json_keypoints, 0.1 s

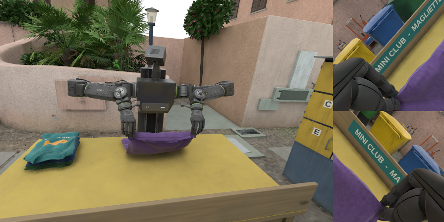R 533 -160 972, 17 5 -98, 95 24 18, 0, tips 12 34 104, 19 43 106, 2 41 105, -11 38 102, -23 40 92. L 531 146 972, 18 -5 -98, -95 24 -18, 0, tips 13 -30 105, 19 -42 105, 7 -42 106, -11 -38 102, -23 -40 92. Base. Camera 1220 -166 1329, -92 22 -32, 21 98 7
{"right": {"points": [511.7, -165.1, 1090.1, 523.1, -162.0, 970.2, 542.1, -157.1, 973.8], "thumb": [12.4, 33.7, 104.1], "index": [18.6, 42.9, 105.8], "middle": [2.3, 41.5, 105.1], "ring": [-10.6, 38.4, 102.4], "little": [-23.5, 39.6, 92.0]}, "left": {"points": [509.9, 151.5, 1089.9, 521.6, 148.3, 970.1, 540.7, 143.4, 973.8], "thumb": [12.5, -30.4, 104.9], "index": [18.7, -41.7, 105.4], "middle": [7.0, -41.6, 105.9], "ring": [-10.7, -38.1, 102.2], "little": [-23.3, -39.8, 91.7]}, "base": [0.0, 0.0, 0.000]}

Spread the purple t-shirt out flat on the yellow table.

{"right": {"points": [545.4, -164.0, 1059.8, 553.5, -161.6, 939.6, 572.7, -156.8, 942.7], "thumb": [17.8, 68.1, 83.0], "index": [14.8, 20.5, 93.6], "middle": [4.2, 32.4, 99.9], "little": [-23.2, 40.3, 91.9]}, "left": {"points": [543.6, 150.8, 1059.7, 551.5, 149.2, 939.6, 570.8, 144.5, 942.5], "thumb": [17.0, -61.8, 89.0], "index": [15.1, -23.5, 96.5], "middle": [4.3, -32.8, 101.4], "ring": [-10.7, -38.5, 102.1], "little": [-23.1, -39.3, 91.6]}, "base": [-0.1, -0.1, 0.000]}
